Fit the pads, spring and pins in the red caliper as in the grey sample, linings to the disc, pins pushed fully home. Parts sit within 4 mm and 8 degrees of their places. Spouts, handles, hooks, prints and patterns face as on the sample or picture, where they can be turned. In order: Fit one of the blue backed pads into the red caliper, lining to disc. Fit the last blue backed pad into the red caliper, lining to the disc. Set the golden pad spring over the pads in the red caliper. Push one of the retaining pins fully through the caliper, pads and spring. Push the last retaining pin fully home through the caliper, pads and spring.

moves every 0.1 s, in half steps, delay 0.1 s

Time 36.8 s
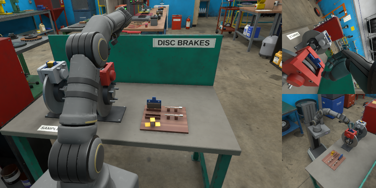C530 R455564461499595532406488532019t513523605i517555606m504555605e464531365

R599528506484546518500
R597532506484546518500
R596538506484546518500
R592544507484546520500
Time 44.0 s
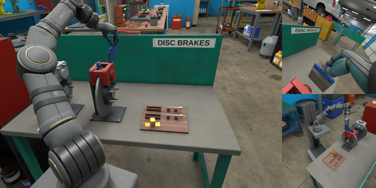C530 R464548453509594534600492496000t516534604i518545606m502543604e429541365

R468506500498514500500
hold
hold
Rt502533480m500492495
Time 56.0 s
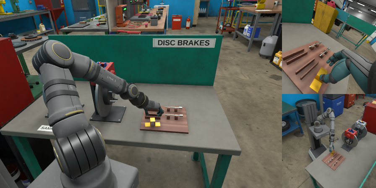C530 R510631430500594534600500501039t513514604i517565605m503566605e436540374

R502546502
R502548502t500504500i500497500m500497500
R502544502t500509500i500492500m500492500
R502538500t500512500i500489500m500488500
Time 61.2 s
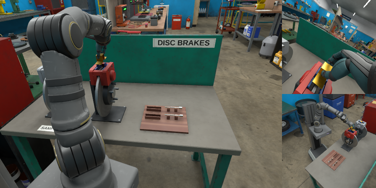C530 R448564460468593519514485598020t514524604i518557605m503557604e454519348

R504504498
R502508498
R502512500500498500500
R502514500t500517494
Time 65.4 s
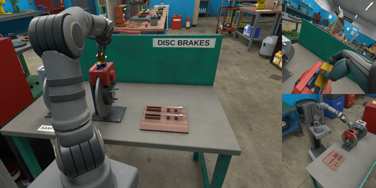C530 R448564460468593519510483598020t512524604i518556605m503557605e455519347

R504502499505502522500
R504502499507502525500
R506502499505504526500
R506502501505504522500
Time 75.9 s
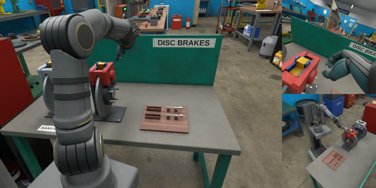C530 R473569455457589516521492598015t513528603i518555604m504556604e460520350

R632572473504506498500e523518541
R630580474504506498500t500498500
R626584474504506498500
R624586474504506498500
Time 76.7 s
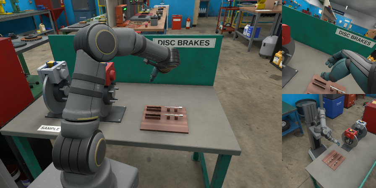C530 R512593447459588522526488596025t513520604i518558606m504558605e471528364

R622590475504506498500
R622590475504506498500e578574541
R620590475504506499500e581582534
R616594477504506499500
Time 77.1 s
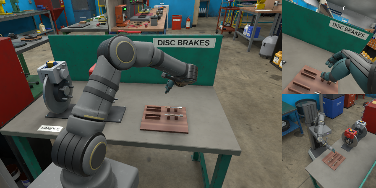C530 R533608443461588526530486594025t513520604i518558606m504558605e486541372

R608600478504506499500
R589604483504508498500
R567604486504506498500
R541588491504506498500
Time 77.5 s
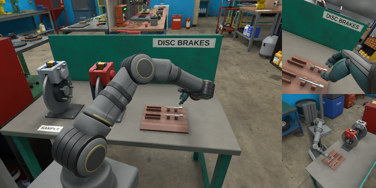C530 R550624440462588529533484593025t513520604i518558606m504558605e498555374

R522566495
R510540497
hold
hold
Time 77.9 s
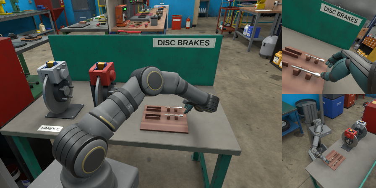C530 R553634439463588530534482592025t513520604i518558606m504558605e501560374

hold
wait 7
R498500500
hold
hold
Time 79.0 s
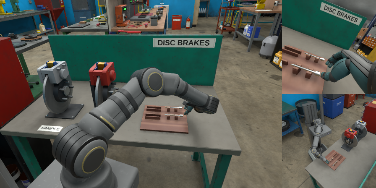C530 R554635439463588530534482592025t513520604i518558606m504558605e502561374

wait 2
R494512499500502500500
R490524499
R484534500
R484536502500502500500t500503500i500496500m500497500
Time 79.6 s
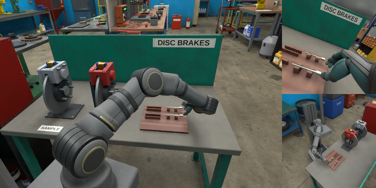C530 R553636439463588531535482592025t513520604i518558606m504558605e501560375

R484534502t500505500i500494500m500495500
R486528502i500494500m500495500
R490518501t500504500i500494500m500495500
Rt500504500i500494500m500495500
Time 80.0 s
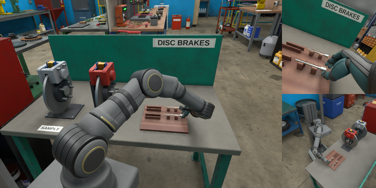C530 R550641439464588531536482592017t513524604i518553606m504554605e501562375

Ri500494500m500495500
Rt500504500i500493499m500494499
Rt500499500i500498499m500494500
Ri500499499m500495500
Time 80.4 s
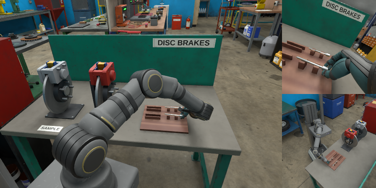C530 R550643439464588531536482592010t513526605i518549606m504549605e501562376

Rt500503499i500496499m500501500
Rt500509498i500493498m500500499
Rm500501499
Rm500499499
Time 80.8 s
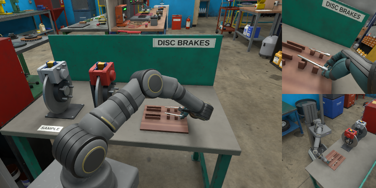C530 R550643439464588531536482592009t513526605i518548606m504547605e501562376

Rt501506498
Ri499493498
R500496500
R500482500t501507499e492492503
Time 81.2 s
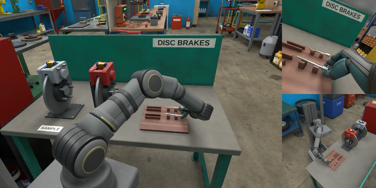C530 R550643439464588531536482592008t513527604i519548606m504547605e501562376

R500464500e488480502
R496442501e482464498
R486424504t501507498e473450497
R467412512500500502500
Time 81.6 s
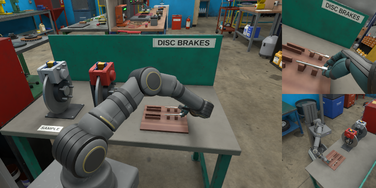C530 R550639439464588531536482592008t512527605i518548606m504547605e500560376

R444406521t502508498
R425402530501500504500
R412398535501500504500i499492497
R404398538501500506500m500499499
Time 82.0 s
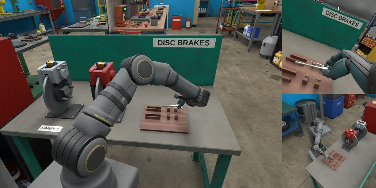C530 R543625442463588531536482592007t512527605i518548606m504547605e493549375

R400396539
R398398539501500506500t503509497
R398396539m500499500
R400398539501500504500
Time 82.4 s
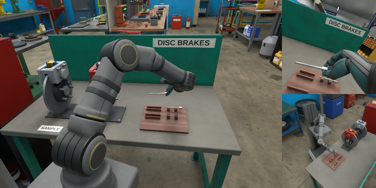C530 R528609448461587532537483591007t512527605i518547606m504546604e481537371

R400398539501500504500
R402398539501500504500
R402402539501500506500e447464462
R410414534e454472468
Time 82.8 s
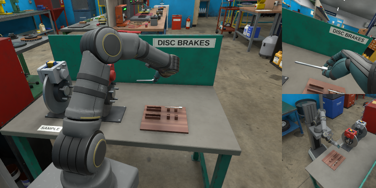C530 R512594454460586532537484591007t512527604i518547606m503546604e472529365

R417432529
R426454521
R434470516502500502500
R445486511
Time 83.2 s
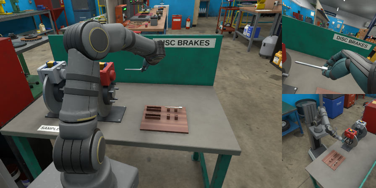C530 R499582459458585532538484591007t512527604i518547606m503546604e465524360

R455492508
R467498506
R472498505
R478500503
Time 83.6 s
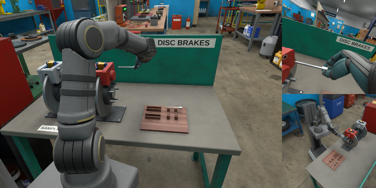C530 R491580460458584533538483591007t512527604i518547606m503546604e463523357

R480500503
R480500503
R482500502t504508498
R488498502
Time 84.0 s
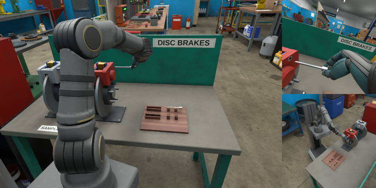C530 R487580461458584533538483591007t512527604i518547606m503546604e462523357

R494498501
hold
hold
hold
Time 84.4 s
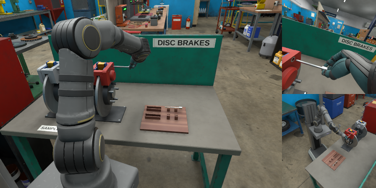C530 R485580461458584533538483591007t513527605i518548606m503546604e462522356

Ri499491497m500501501
R502500500
hold
hold
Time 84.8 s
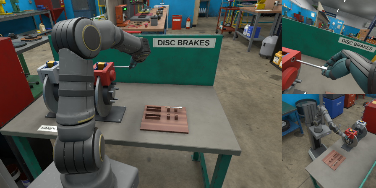C530 R485580461458584533538483591007t513527605i518547606m503547605e462522356

hold
hold
R502500500
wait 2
R500498502500498500500
R498496502500494500500
R495496505500492502500
R490496503
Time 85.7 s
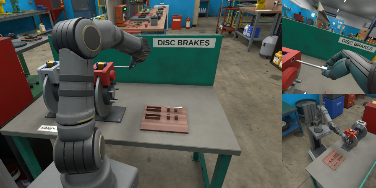C530 R485580461458584533537483591007t513527605i519547606m503547605e462522356

R488498503
R486498504t502509498m500499499
R486498504
R484498502
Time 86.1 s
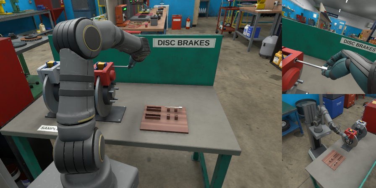C530 R484580462456584531535484592007t513527605i518547606m503547605e462523357

R488498502
hold
R492500501
R502500500
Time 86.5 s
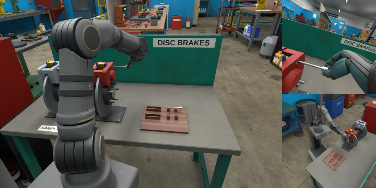C530 R482580462456584532535483592007t513527605i518547606m503546604e461522356

hold
hold
hold
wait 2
R498500500497502494500t503511497i498490496
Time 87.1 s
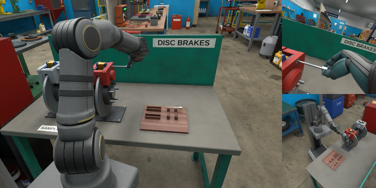C530 R482580462456584531535484592007t513527605i518547606m503546604e462523357

R496500501496504486500t503518493i498485493m500497499
R492498501495510476500t504525490i498481491m501495498
R490498499494512469500t505525489
R488496500493514463500i499480491m501495498
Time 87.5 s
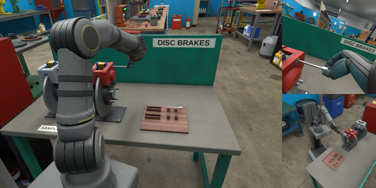C530 R482580462461587531535483592006t512528604i517547606m503545604e461522356

R486496500493514463500
R482496502494512469500i498479490m500495498
R478498503495508476500
R470500502
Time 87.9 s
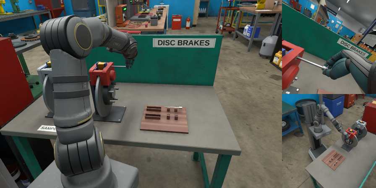C530 R482580462480593530539479590005t512530604i518548606m504546605e457521353

R460502501499502492500
R454504502
R450504504t506522491m500493496
R448504507
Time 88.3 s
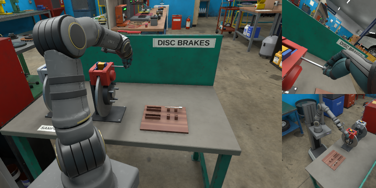C530 R478579462487595529540478589004t511530604i517548606m504546605e453521352

R448502507
R450502506
R454502506
R464502505
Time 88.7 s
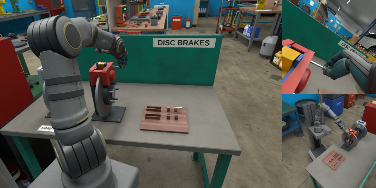C530 R472579463487595530540478589004t511530604i517548606m503546605e451521351

hold
hold
hold
hold
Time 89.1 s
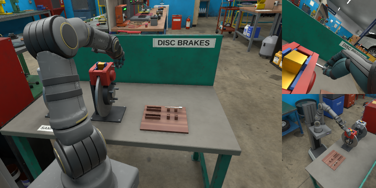C530 R469579463487595530540477589004t511530604i517549606m503546605e449521351

Rt507522491
R486504504
R483504506
R479504509
R475502507
R474502505
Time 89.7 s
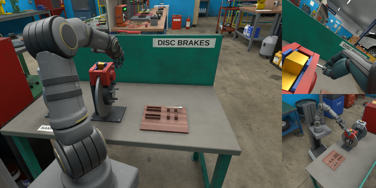C530 R468580464487595530540477589005t512530604i517548606m503546605e449521352

R474502505
R474504505
R474504505
R474504503
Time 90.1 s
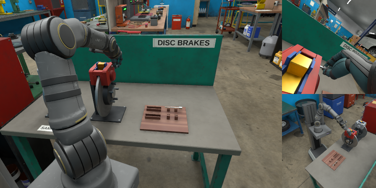C530 R465579464487595530540478589005t511530604i517548606m503546605e447522352

R476504503
R474504503
R474504503
R474504503t508522490i499477489
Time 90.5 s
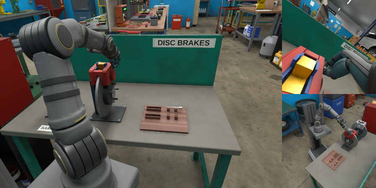C530 R463579465487595530540477589004t511530604i517548606m503546605e446522352

R474504503
R472504506
R467504506t504522490i499480491
R465504507
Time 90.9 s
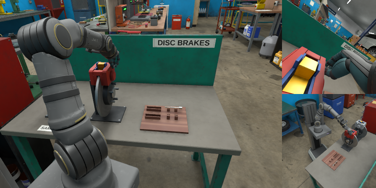C530 R462579465488595530540477589004t511530604i517548606m503546605e445522352

R461504507
R496502502500498500500
R498502502
hold
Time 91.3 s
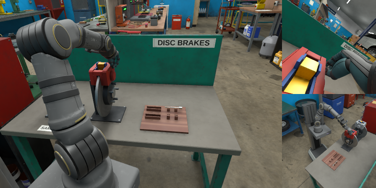C530 R462579465488595530541477588004t509531603i517549606m502547605e444522352

hold
hold
hold
R496504502498498502500t503512496i500488496m501496498
R502504502t500501500i500499500m500499500
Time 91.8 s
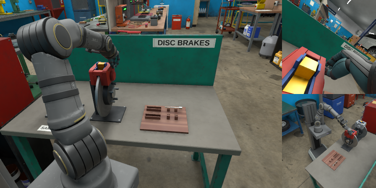C530 R462579465488595530540477589004t510531603i517549606m503546605e445522352

R504504503t500499500i500501500m500501500
R505502505500498500500t500499500i499502500m500502500
R507500505t500498500m500503500
R507498505t500498499i499502499m500504500
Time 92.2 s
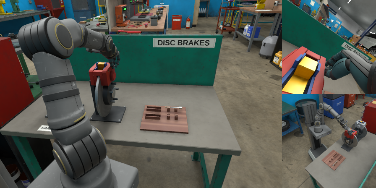C530 R463580465487595529540478589008t510528604i518551607m503547605e446522352

Rt501494500i500507499m500509500
Rt503494500i500506499m500507500
Rt503494500i501504499
Rt502499500
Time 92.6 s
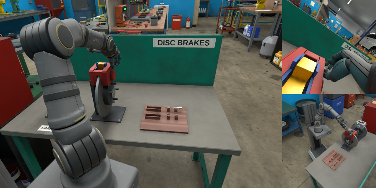C530 R463579465487595529540478589019t510523604i517555606m503554605e447522353

Rt501502500m501500500
hold
Ri500499500
hold
R506498499t500498500i500502500m500502500
R522496497
